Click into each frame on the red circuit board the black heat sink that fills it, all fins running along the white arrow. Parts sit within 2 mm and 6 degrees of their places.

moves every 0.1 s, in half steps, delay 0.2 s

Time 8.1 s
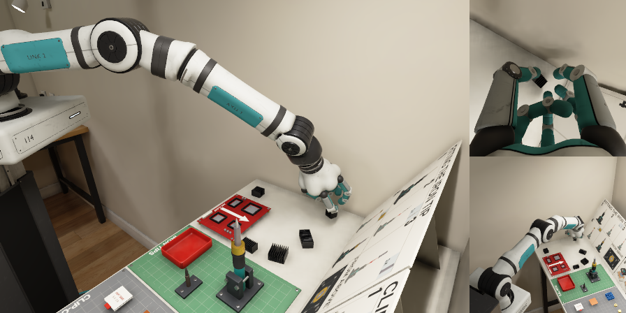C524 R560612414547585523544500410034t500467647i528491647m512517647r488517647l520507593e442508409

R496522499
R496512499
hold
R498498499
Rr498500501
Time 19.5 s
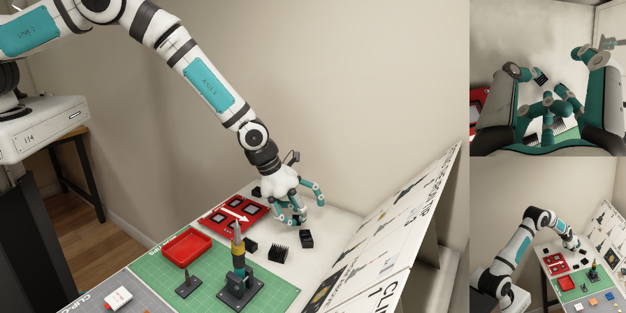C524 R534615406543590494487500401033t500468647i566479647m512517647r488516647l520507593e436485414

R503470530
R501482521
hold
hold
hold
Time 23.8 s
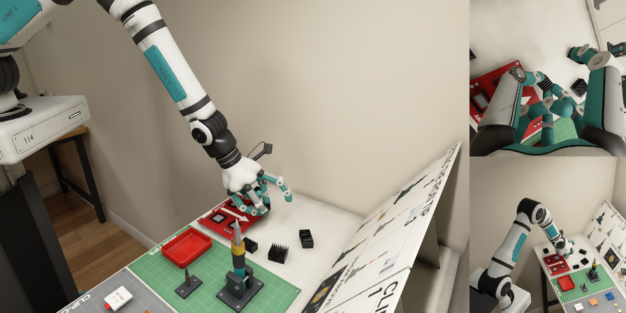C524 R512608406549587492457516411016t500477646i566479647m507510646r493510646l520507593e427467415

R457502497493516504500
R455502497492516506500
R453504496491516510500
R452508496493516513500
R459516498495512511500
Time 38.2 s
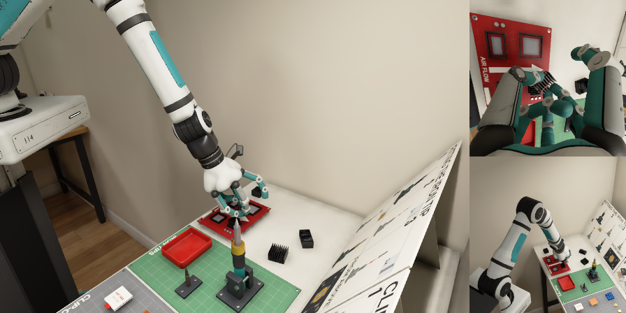C524 R498609407540591501505499400016t500476646i566479647m507510647r493510646l520507593e423462412

R494498530501464498500
R494500530501464498500
R494500531503464497500
R494500531503464497500
R494500530501464496500
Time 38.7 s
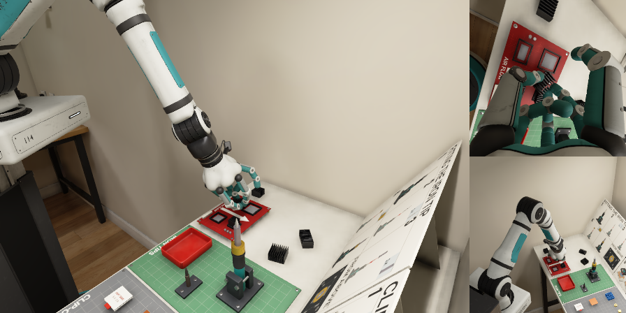C524 R497609416539591515538498408016t500476646i566479647m507510647r493510646l520507593e423463412

R494500531501462496500
R493504535501464496500
R493508535502466499500
R494514530502474499500
R497520520502484499500
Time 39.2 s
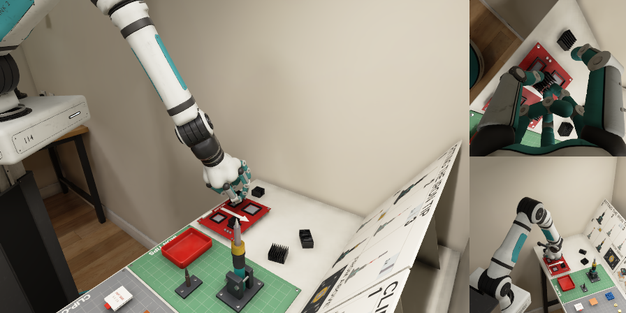C524 R496610425535589528567497426016t500476646i566479647m507510647r493510646l520507593e425464412

R496516509501492498500
hold
hold
R498496499
R498498499
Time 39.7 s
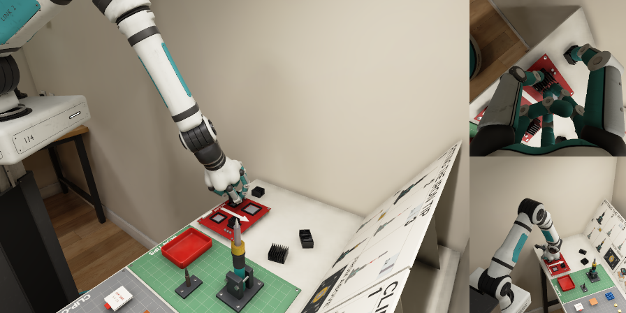C524 R496613429532589533575497434016t500476646i566479647m507510647r493510646l520507593e427468413

R496502499504500499500
R495504497507498498500
R497504497
R497504497
R498504499
hold
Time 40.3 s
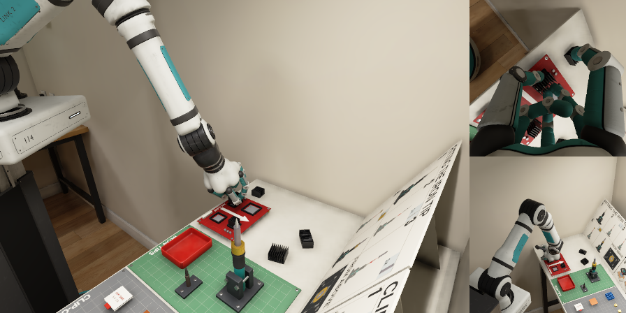C524 R495614429533588536575498434016t500476646i566479647m507510647r493510646l520507593e428469412

R499502498
R499502498
hold
hold
Rt500490500m505507500r495507500
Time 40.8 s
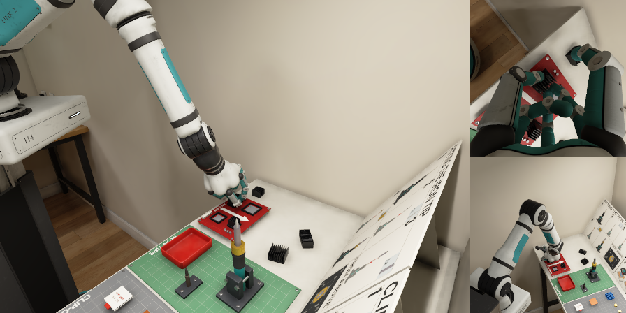C524 R495615429533588536575498434016t500476646i566479647m507510647r493509646l520507593e428470412

Rt500485499
Rt500487498
Rt500493500m504506501r496506501
Rt500502501m501502500r498502501
Rt500504502r500500501
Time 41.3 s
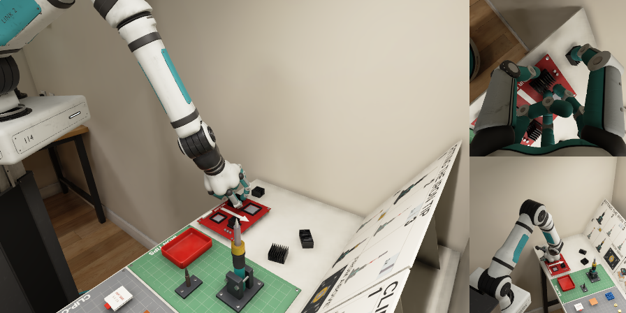C524 R495615429533588536575498434033t500464645i566479647m511515647r489515646l520507593e428470412

Rt500505501m499499500
Rr501499500
hold
hold
R496484501496500499500
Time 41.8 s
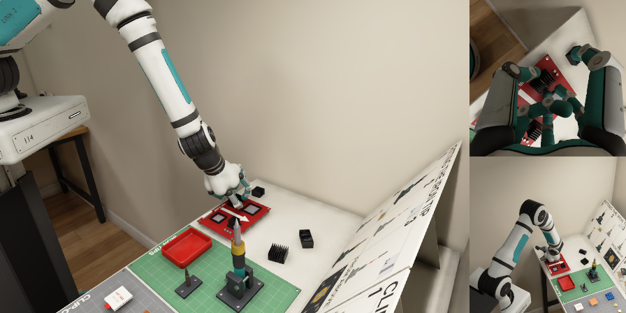C524 R495615429533588536575498434033t500467647i566479647m512517647r488517647l520507593e428470412

R496470501493500496500
R501466498488500491500
R506474493483502487500
R513482489483502487500
R517490484485500488500
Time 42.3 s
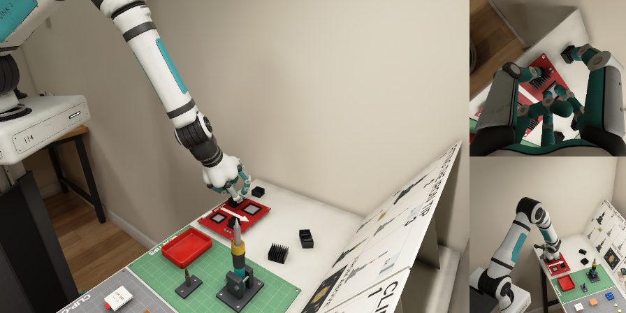C524 R496610429537588529575490435033t500468647i566479647m512516647r488516647l520507593e426465414

R512498487
R504504491497500497500
R502508494
R501510498
R500512500
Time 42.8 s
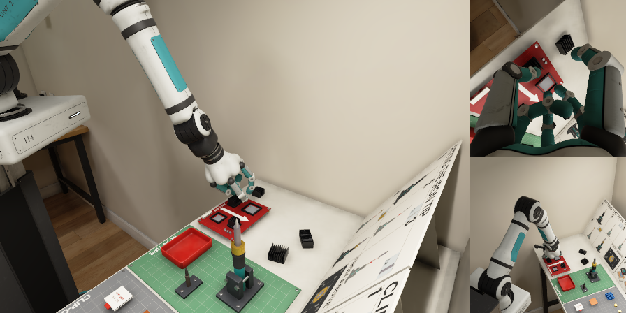C524 R499609426543588521574479436033t500468647i566479647m512516647r488516647l520507593e425464416

R500514500
R502518499t500497501
R505522497t500494503
Rt500491505
R505516495t500487507
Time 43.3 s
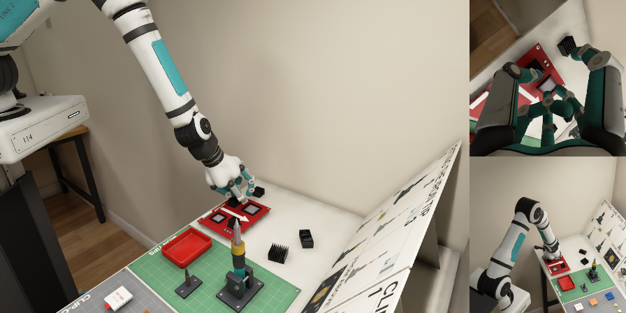C524 R499611427543588522574480436030t500472644i566479647m512516647r488516647l520507593e426466415

R504502493t500483508
R502488492t500480508
R499482498t500479506
R495482505498500499500t500483502
R492486508505500505500t500500497
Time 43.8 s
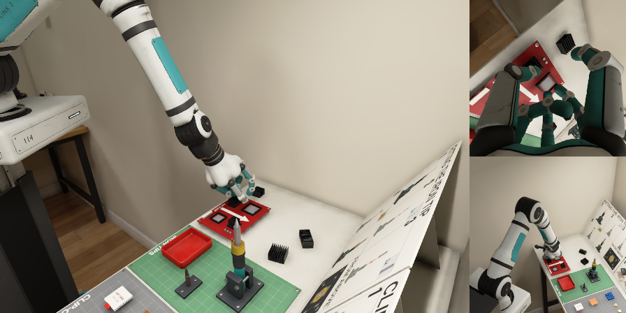C524 R499610426543588522574480435034t500466649i566479647m512516647r488516647l520507593e425465415

R485496511511500513500t500512496
R483506510516500519500t500514496
R485514509518500519500t500510498
R489522503512500516500t500506499
R494524500506500508500t500503499
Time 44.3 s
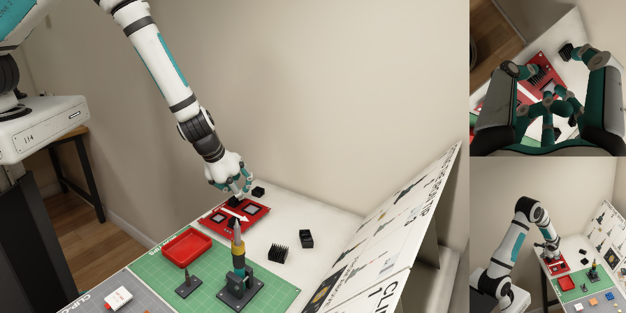C524 R496609429533590529575493434036t500463648i566479647m512516647r488516647l520507593e425464415

R496524499
R498520499
R498512499
hold
hold
